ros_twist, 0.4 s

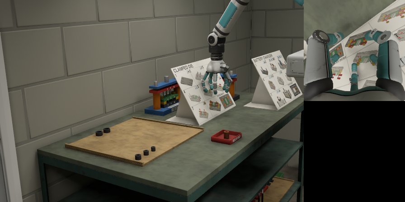R 609 -134 134, -1 0 -100, 100 1 -1, 90, tips 0 -53 147, 50 -16 147, 31 43 146, -31 43 147, -50 -16 147. Base. Camera -247 1588 544, 58 -78 -23, -81 -58 -4

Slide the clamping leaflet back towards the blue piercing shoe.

twist: {linear: {x: -0.009, y: -0.003, z: 0.015}, angular: {x: 0.00, y: 0.00, z: 0.00}}
gripper: {position: 0.082}
thumb: {thumb_x: 0.000, thumb_y: 0.013, thumb_z: 0.000}
index: {index_x: -0.013, index_y: 0.005, index_z: 0.000}
middle: {middle_x: -0.007, middle_y: -0.012, middle_z: 0.000}
ring: {ring_x: 0.008, ring_y: -0.011, ring_z: 0.000}
little: {little_x: 0.013, little_y: 0.005, little_z: 0.000}
cmd_vel: {linear: {x: 0.000, y: 0.000}, angular: {z: 0.000}}
